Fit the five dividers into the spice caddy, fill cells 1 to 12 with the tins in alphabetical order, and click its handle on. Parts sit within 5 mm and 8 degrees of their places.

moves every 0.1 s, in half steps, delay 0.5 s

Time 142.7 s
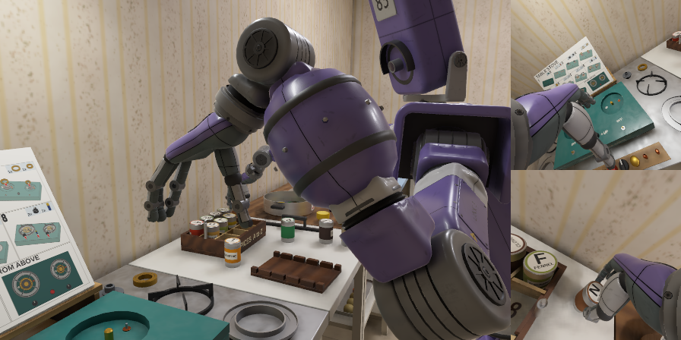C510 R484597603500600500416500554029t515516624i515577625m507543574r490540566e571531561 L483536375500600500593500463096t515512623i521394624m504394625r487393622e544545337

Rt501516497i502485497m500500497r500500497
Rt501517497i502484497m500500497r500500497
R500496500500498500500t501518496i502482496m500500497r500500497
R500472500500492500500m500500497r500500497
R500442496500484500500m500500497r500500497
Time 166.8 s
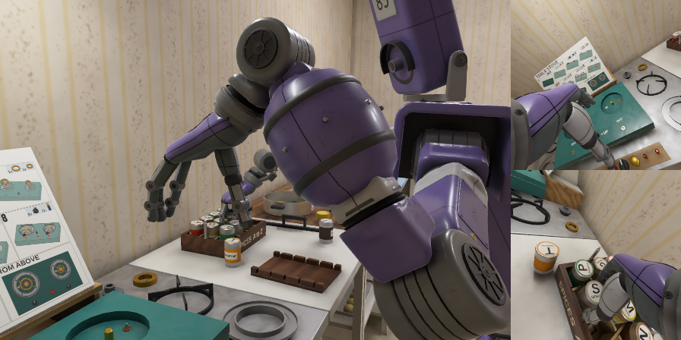C510 R485594543501600499402501478038t515510624i515582625m506544572r490540565e579531565 L483536375500600500593500463096t515512623i521394624m504394625r487393622e544545337

R499486430502534500500
R500492428500536500500
R498498428498536500500
R498502428500536500500e454498472
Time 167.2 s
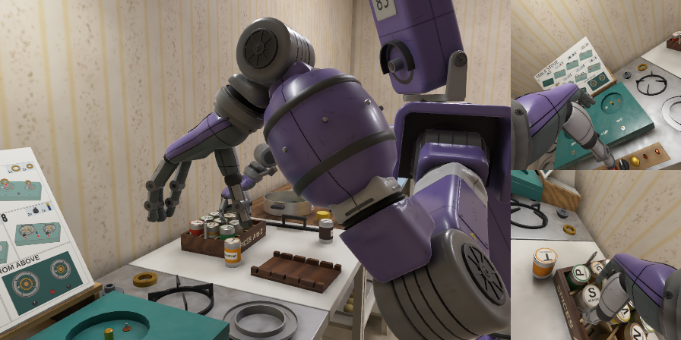C510 R485587541501600499401500484038t515510624i515582625m506544574r490540566e579528565 L483536375500600500593500463096t515512623i521394624m504394625r487393622e544545337

R499508430500534500500e448500466
R499514438500530500500e453506464
R499524456500524500500
R500530474500516500500
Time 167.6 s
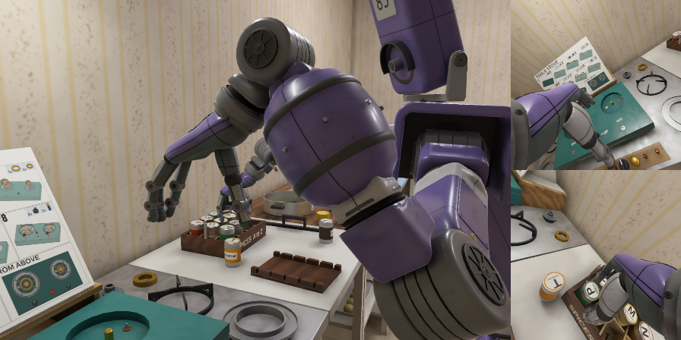C510 R485584526500600500400500510038t515510624i515582625m506544574r490540566e572527562 L483536375500600500593500463096t515512623i521394624m504394625r487393622e544545337

R501522488500508500500
hold
hold
hold
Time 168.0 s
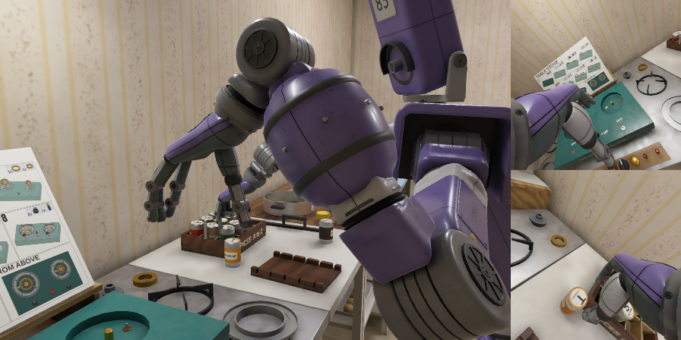C510 R484586511500600500406500533038t515510624i515582625m506544574r490540566e562528554 L483536375500600500593500463096t515512623i521394624m504394625r487393622e544545337

hold
hold
hold
R500516502
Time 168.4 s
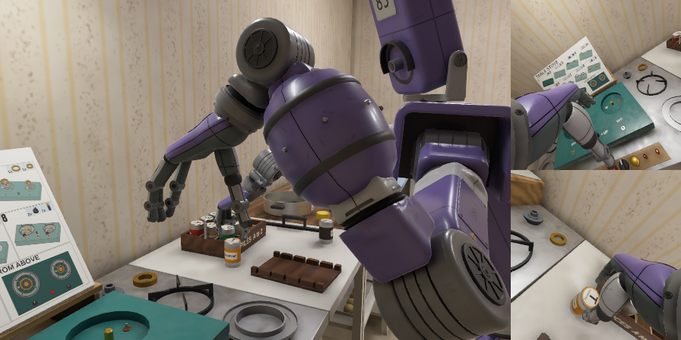C510 R484590509500600500408500538038t515510624i515582625m506544574r490540566e560530553 L483536375500600500593500463096t515512623i521394624m504394625r487393622e544545337

R500532504
R502534502
R500524500
R500514500
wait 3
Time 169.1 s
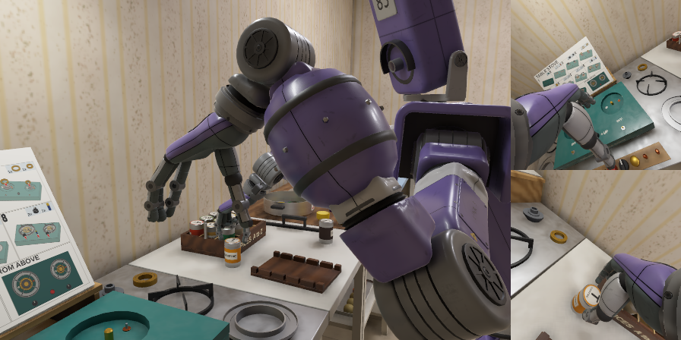C510 R484594510500600500408500538038t515510624i515582625m506544574r490540566e561533553 L483536375500600500593500463096t515512623i521394624m504394625r487393622e544545337

Rt500506500i500495500
Rt500511500i500490500
Rt500504500i501496500
Ri500499500
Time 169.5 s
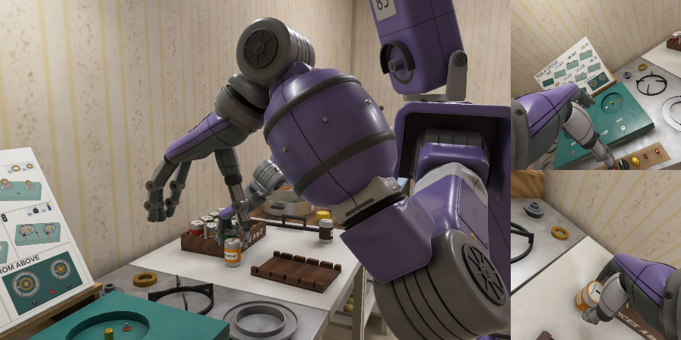C510 R484597510500600500408500538038t515510624i515582625m506544574r490540566e561534553 L483536375500600500593500463096t515512623i521394624m504394625r487393622e544545337

Rt500501500i500497500
Rt501508499i501489499m500500498r500500499
Rt501515498i502483497m500500497r500500497
Rt501517497i502483496m500500497
R500482500500498500500t501519497i502482496m500500497r500500497
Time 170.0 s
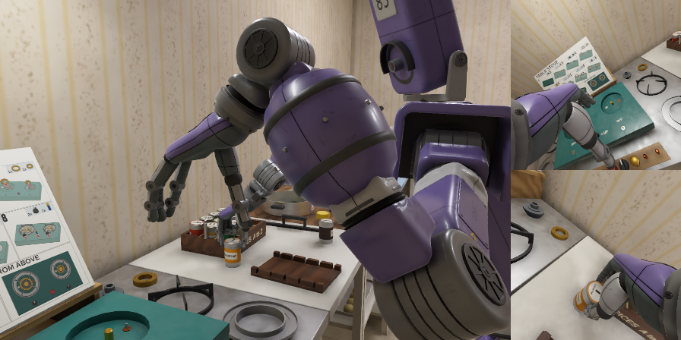C510 R484597510500600500408500538029t515516624i515577626m506544574r490540566e561534553 L483536375500600500593500463096t515512623i521394624m504394625r487393622e544545337

R500452502500492500500m500500497r500500497e505468510
R501422508500484500500t501519496m500500497e513452517
R503404514500478500500m500500497r500500497e526448524
R504400528500474500500e534448527
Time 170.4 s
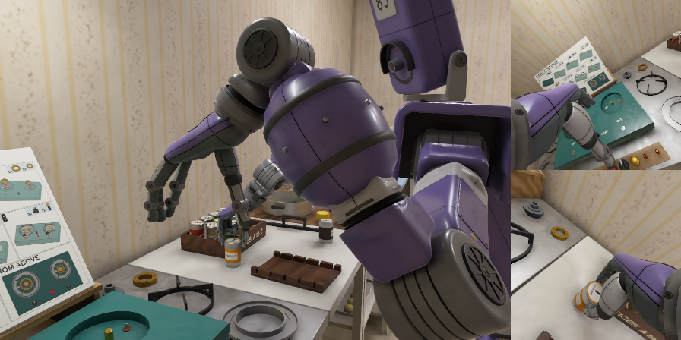C510 R484597510500600500408500538026t515518624i516573625m506544571r490540563e561534553 L483536375500600500593500463096t515512623i521394624m504394625r487393622e544545337

R506406547500472500500m500500497r500501497
R509424565500474500500
R512442585500474500500t501517497m500500497r500501498
R515470597500472498500
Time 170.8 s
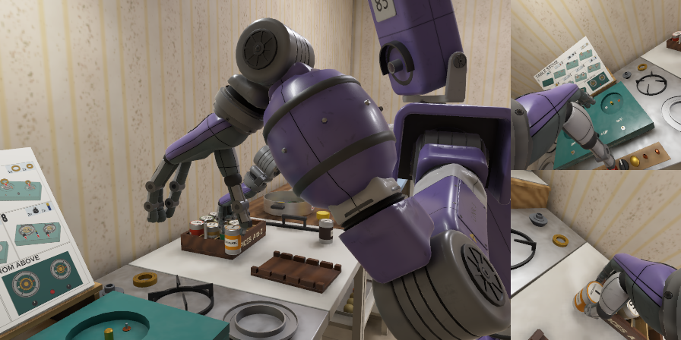C510 R485582511500600500404500528025t515519624i516573626m506544568r490540560e564525556 L483536375500600500593500463096t515512623i521394624m504394625r487393622e544545337

R516494602500474500500m500501498r500501499e554506526
R516516604500474500500e548512522
R515532595500474500500e537520515
R510542579500478500500e525524510
